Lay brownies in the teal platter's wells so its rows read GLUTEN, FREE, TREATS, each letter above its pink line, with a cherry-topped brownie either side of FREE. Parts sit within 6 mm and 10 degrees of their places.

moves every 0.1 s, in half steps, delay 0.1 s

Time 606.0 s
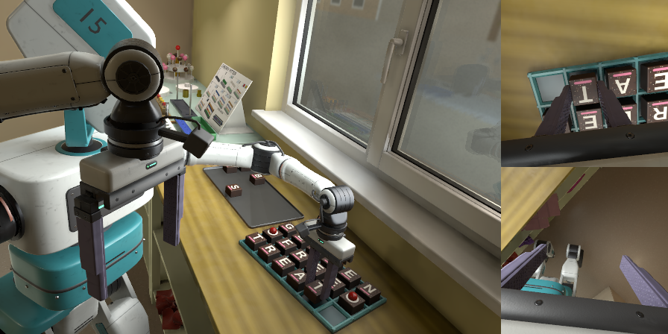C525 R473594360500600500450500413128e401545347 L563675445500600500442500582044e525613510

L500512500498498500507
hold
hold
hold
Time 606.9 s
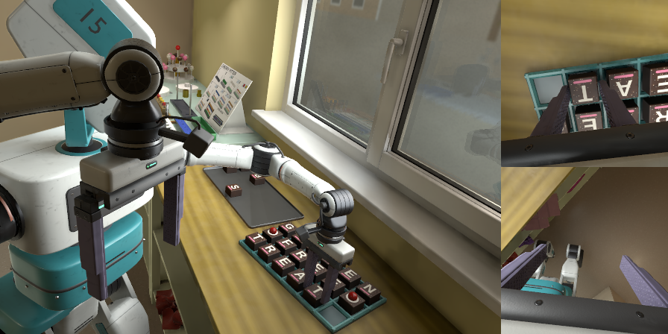C525 R473594360500600500450500413128e401545347 L563676445499600500441500581051e525614510

L496454507500498500505
L489454524500490500500
L481462545500484500500
L472474568500478500500
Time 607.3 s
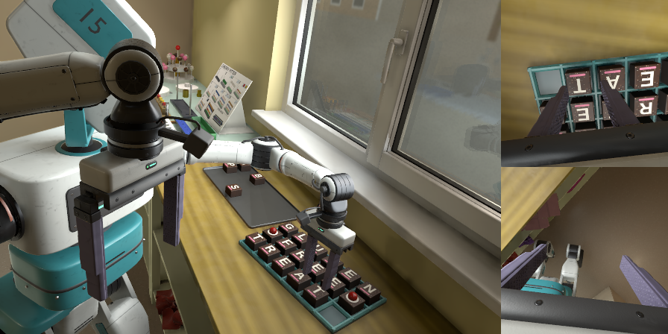C525 R473594360500600500450500413128e401545347 L562667449500600500438500578056e525611512

L462486586502474500500
L458494596500472502500
L455498599500472502500
L455500599502472502500
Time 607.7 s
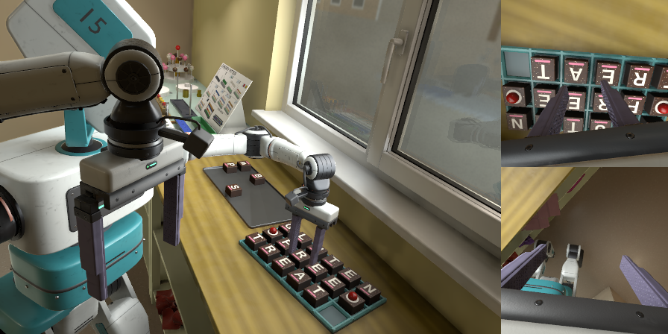C525 R473594360500600500450500413128e401545347 L554664468500600499423501564056e519610530

L457502599502472502500
L457500599500472502500
L455500599500470500500
L455500599502472502500
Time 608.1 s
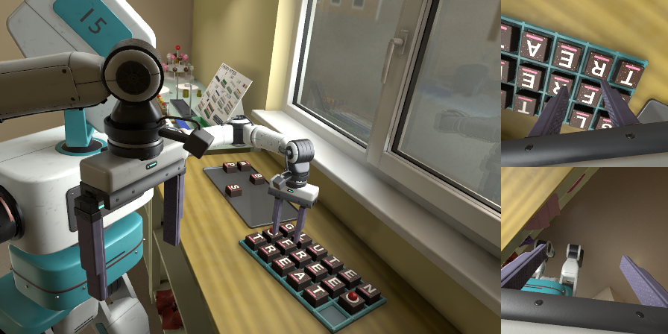C525 R473594360500600500450500413128e401545347 L544664490500600499412501547056e505609550

L457500599502472502500
L457500599500472500500
L455500599500472500500e406492550
L457500599502472502500
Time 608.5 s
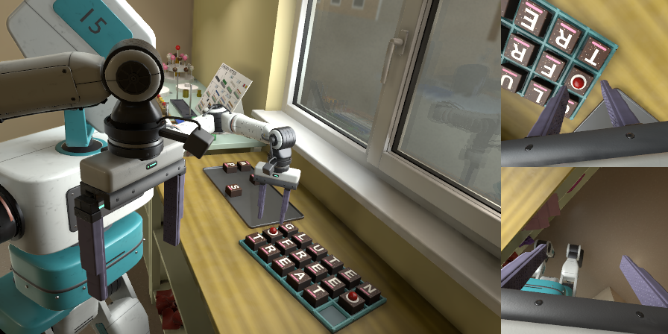C525 R473594360500600500450500413128e401545347 L533664514500600499403501524056e480606567

L457502599500472502500
L457502599500472502500
L457500599502472500500
L457498599502472500500e410496510
